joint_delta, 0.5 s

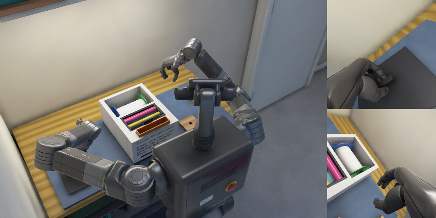R joints 61 35 -28 97 55 -96 9, 546 -223 277, 3 -1 -100, 90 43 2, 32, tips 15 23 124, 24 71 126, 7 70 126, -10 40 66, -22 39 60. L joints 94 39 -123 91 70 -89 148, 478 329 40, 0 0 -100, 1 -100 0, 12, tips 15 -30 125, 24 -58 125, 6 -57 126, -10 -41 66, -22 -39 60. Torso joints 329. Base. Camera -500 436 1222, 63 -37 -68, -52 -85 -1

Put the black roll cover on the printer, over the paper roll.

R500500500501500500500501t500500500i500500500m500500500r500500500l500500500 L542510520528512464471488t502474491i498513496m499509495r500500495l501500496 B500500500
